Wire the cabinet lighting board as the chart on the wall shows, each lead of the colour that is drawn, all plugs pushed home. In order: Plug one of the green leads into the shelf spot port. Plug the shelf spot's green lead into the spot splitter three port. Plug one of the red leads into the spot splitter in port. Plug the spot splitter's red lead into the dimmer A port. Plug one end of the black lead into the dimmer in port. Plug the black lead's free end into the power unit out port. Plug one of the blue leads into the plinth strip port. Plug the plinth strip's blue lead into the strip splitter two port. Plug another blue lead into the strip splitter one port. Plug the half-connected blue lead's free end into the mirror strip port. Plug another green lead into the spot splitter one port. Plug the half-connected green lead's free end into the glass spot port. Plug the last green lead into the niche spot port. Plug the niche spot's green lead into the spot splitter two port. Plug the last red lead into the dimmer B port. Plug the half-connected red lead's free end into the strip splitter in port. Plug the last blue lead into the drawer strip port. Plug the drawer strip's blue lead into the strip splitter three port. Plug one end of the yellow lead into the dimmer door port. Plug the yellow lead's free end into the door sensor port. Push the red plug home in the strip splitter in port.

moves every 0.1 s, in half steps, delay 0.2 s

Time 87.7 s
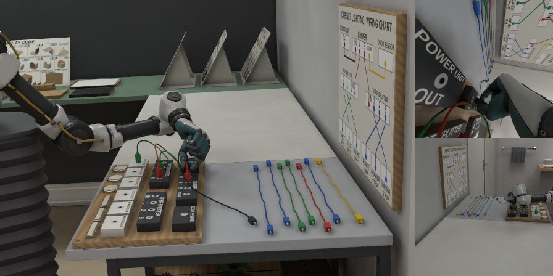C515 R481621637471560425594503466002t514534624i516557626m506545564r490543557l478542552e402597645

Rl501500499
hold
hold
R494504500t503523492i504475489l500500501
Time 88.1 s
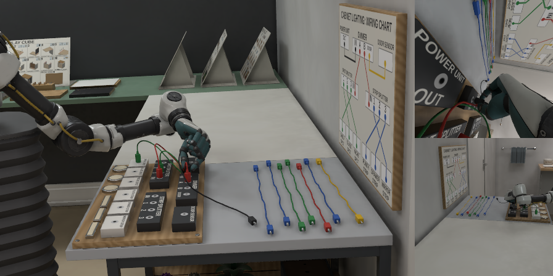C515 R481621637471560425594503466001t514535624i517557626m506545563r490543556l478542551e402597645

R492508501t505530487i506468483
R492512501t505530486i506467483
R492514501t506530486
R490516501l500500499
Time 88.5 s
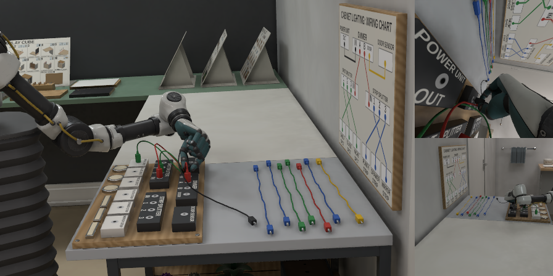C515 R481621637471560425594502466000t513536624i516557626m506545563r490543556l478542551e402598645

R489518500
R489520500
R489522500
R489518498
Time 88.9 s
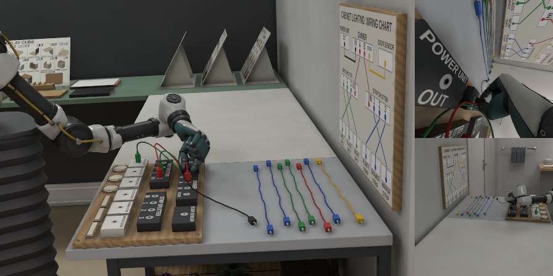C515 R481622637472560425594501466000t512537623i516558626m506545563r490543556l478542551e402598645

hold
R489514498
hold
R489514500
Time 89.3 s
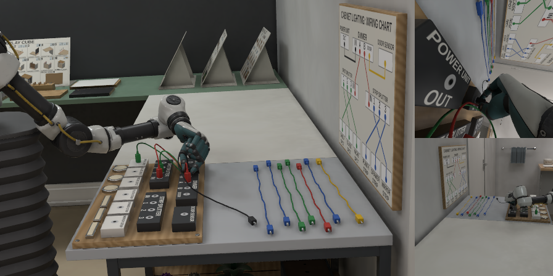C515 R481623637472560425594501466000t512537623i516558627m506545563r490543556l478542551e401598645

hold
R491514499
hold
hold
R494504500t506529487
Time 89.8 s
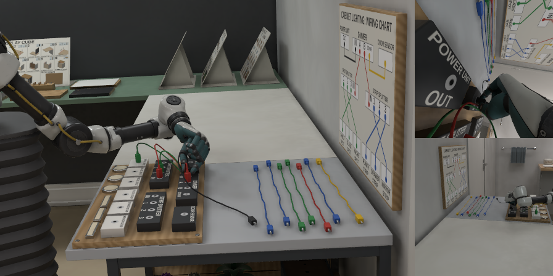C515 R481623637472560425594501466000t512537623i516558627m506545563r490543556l478542551e402598645

R498498501t505521492i505475489m500500502r500499502l501500501
R498496501t504504498i502493496m500499504r500497504l501498505
Rt503493501i500506499m500499509r500498505l501499505
Rt502492501i499508499m500499505r500499507l501498507
R496496501t502492501i499508500m500500503
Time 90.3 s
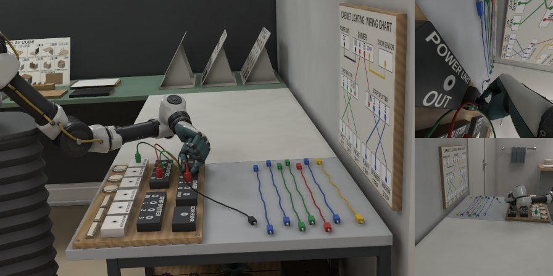C515 R481623637471559425594502466001t513536624i516558626m506544565r490541558l478541552e402598646

Rt501493500i499504500m500500502r500500504
R499490504i500501500l500500501
R504472518t500499500i500499500m500500502
R511444532500498500500t500502500m500500502
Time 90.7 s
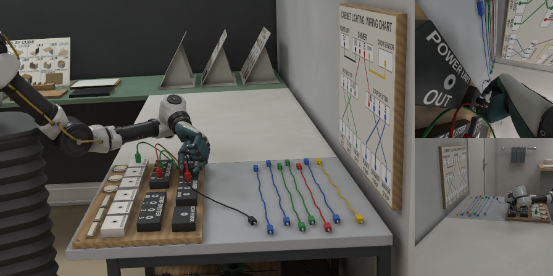C515 R481623637471560425594503466013t515527624i515566625m506543571r490540565l479539559e402598646

R512408528503496501500
R512378511503492503500
R514362485504488501500
R517360464503484497500
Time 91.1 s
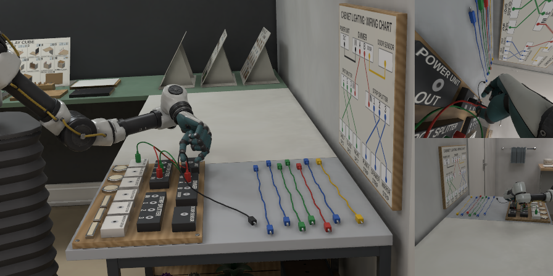C515 R483614641472560425594504467012t515527624i515566625m506543573r490540566l479539560e404594649

R526374442502484495500
R536392423502484493500
R550418402502484493500
R558444388504482494500
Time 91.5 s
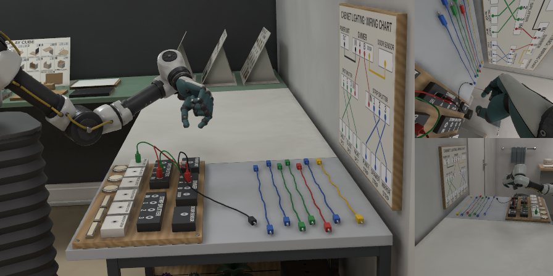C515 R487589636479562424597503476012t515528624i515566625m506543574r490540566l479539560e410591648

R561472379503480497500
R560494377504478499500
R556524378502474499500
R552550388502472499500
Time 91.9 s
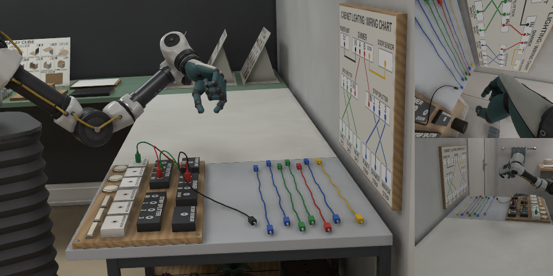C515 R498578615490565424599501487012t515528624i515566625m506543574r490540566l479539560e419590633

R539582408502468499500
R530604428504468501500
R520622448504470501500
R514626461504474499500
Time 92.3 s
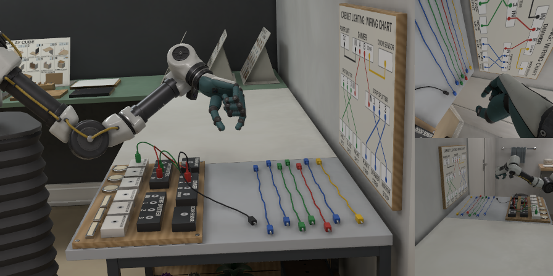C515 R509587594503565424600501505012t515528624i515566625m506543574r490540566l479539560e419593609

R508616474501478497500
R506602481501484497500
R502580489
R500560494501496497500
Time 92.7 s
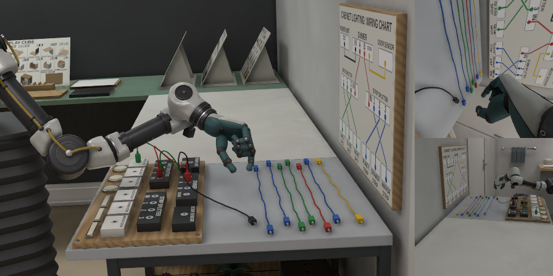C515 R514610585516567427597501523012t515528624i515566625m506543574r490540566l479539560e410598594

R497532499
R496512501
hold
hold
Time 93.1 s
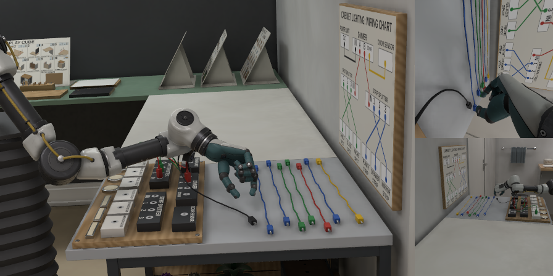C515 R514623583520567428596500527012t515528624i515566625m506543574r490540566l479539560e406601592

R498496501
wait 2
R504508482
R510520462
R512534449
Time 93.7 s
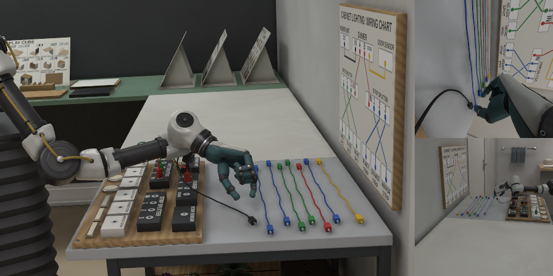C515 R514623583520567428596500527012t515528624i515566625m506543574r490540566l479539560e406601592

R511538454
R506538468
R502534482
R500520494500500500500
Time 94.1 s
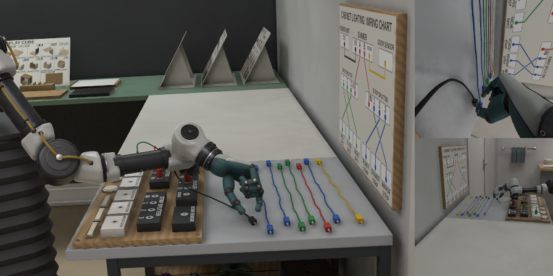C515 R517630574520567428596500527012t515528624i515566625m506543574r490540566l479539560e406599588

Rt499504500i500495500
Rt500504500
Rt500505500i500495500
Rt501504500i501493500
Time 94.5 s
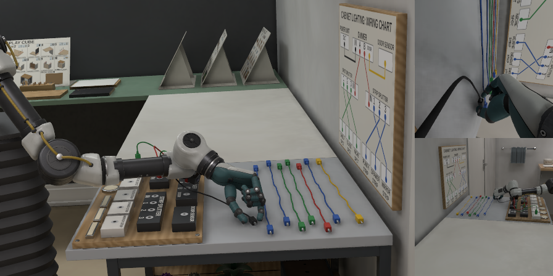C515 R518634573520567428596500527009t514529624i515564626m506543574r490540566l479539560e406599589

Rt500504500i501493499
Rt500504500i501492499
Rt500504500i501492499
Rt501503499i501493498
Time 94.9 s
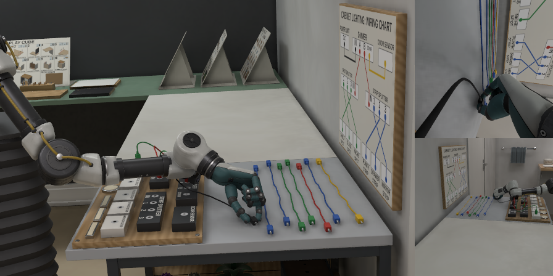C515 R518634573520567428596500527003t515534624i515560626m506543574r490540566l479539560e407599589

R496500499t501508497i502489496m500500498r500500498l500500498
Rt502514495i503484494m500500497r500500497l501500497
R494496502m500500497r500500497
R494472506t501514495i503484494m500500497r500500497l501501497
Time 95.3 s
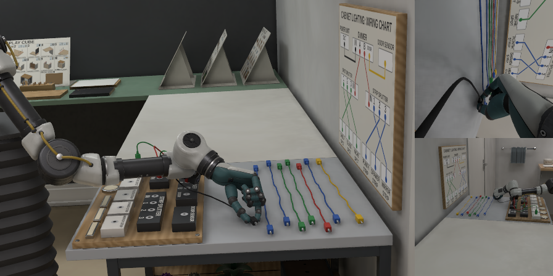C515 R518634573520567428596500527001t515535624i516558626m506543573r490540565l479539558e407599589

R493440515502502499500m500500497r500500497
R491400522509502497500t501510497i501489496m500500497r500500497l500500498
R489376527519504493500t501506499i501493498m500500497r500500497l500500498
R487362528525508487500t501507498i501492497m500500497l500500498
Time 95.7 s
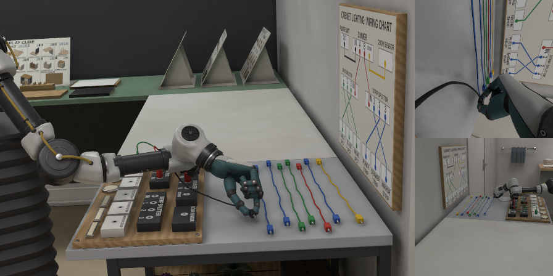C515 R517627575520568429597499526000t515535624i516558626m507544569r490540561l479540555e406599588

R485360531528512484500t501509497i501491497m500500497r500501498l500501498
R484364538529512481500t501511496i501489496m500500497r500501498
R479368550532514478500t502513496i502488496m500501498l500501499
R470384570536512477500t502511497i502489497m500501498r500501498l500501499
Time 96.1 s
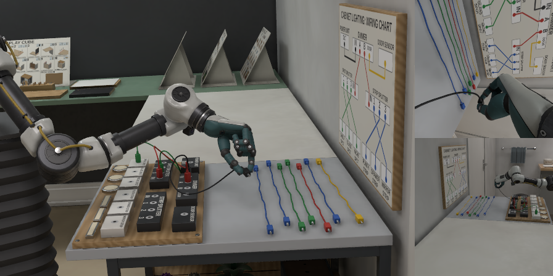C515 R515603581523576440597487520001t515534624i516558626m507544565r490541558l479540553e409594581

R461404588540510475500t501509497i501491497l500501499
R455428605544506476500t502510497i502489496r499501499
R451446613551504477500t501512497i502488496r499502499
R447466619557502482500t502514496i502487496
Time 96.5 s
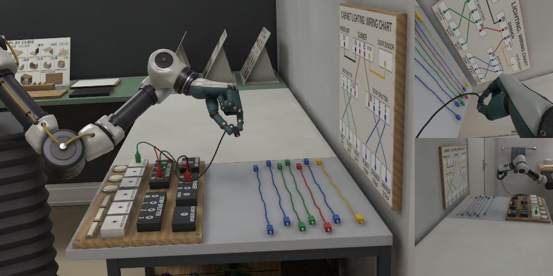C515 R510583595532585458594468508002t515535624i516558626m507545563r490542556l478542551e412592582

R446478617559500487500t502515495i502486495
R445490619564498494500i503485494
R444496617564496501500
R445506619564496507500
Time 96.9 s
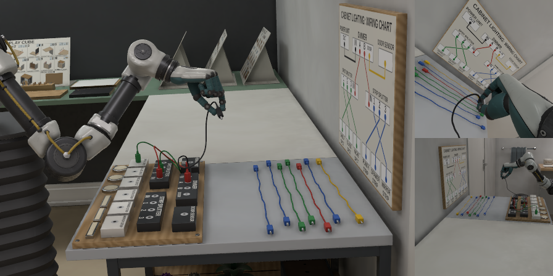C515 R501578618542590490590457492001t515535624i516558626m507545563r490543556l478542551e409599595

R446514617562498514500t502513496i501487495
R450528615558498520500t502511497i501488496
R451542613553500524500t501507498i500492498
R458566598545502524500t501507498i500493498m500500501r500500501
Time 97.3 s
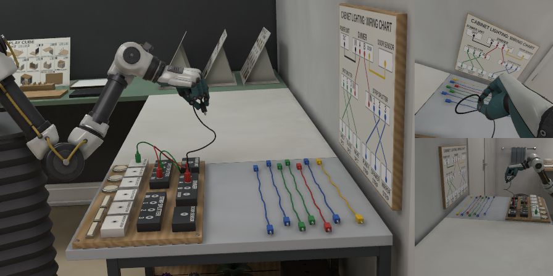C515 R490580642537588529592469478001t515535624i516558626m507545563r490543556l478542551e403605611

R465590580540504524500r500499501l501499501
R472608559535506520500m500500502r500499502
R478612540528506513500
R485602524520506508500
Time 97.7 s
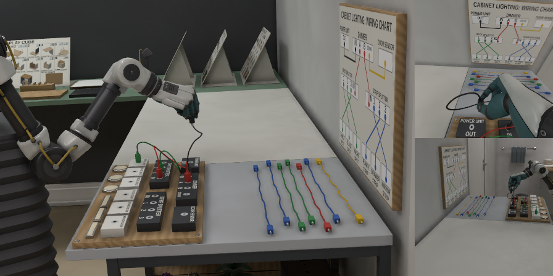C515 R483594661524581554595491470002t515535624i516558626m507545564r490543557l478541552e391610626

R491588516514504504500i501491497
R494566508i501492498
R495550504
R496528501
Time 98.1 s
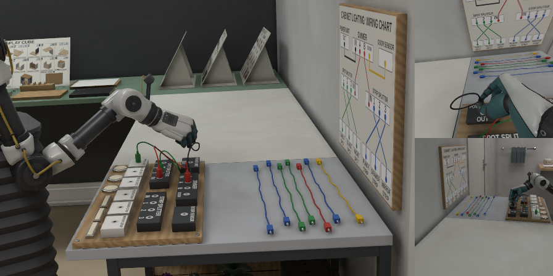C515 R481612666522575563594500466002t515535624i516558626m507545565r490542558l479541552e378613624

hold
hold
hold
hold
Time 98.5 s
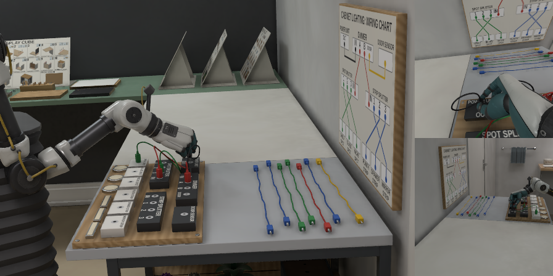C515 R480618666523574563594500466002t515535624i516558626m507545565r490542558l479541552e375614622

R499498503498500494500
R499502503499500490500
R499506503
R498504501
R498504501
R498504501
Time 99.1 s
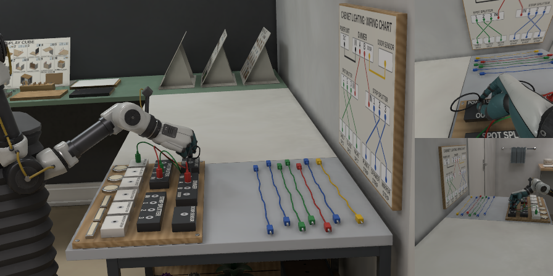C515 R480619666526574563594496466002t515535624i516558626m507545565r490542558l479541552e373615623

R498504501
R498504501
R498506501
R498506501i501491497
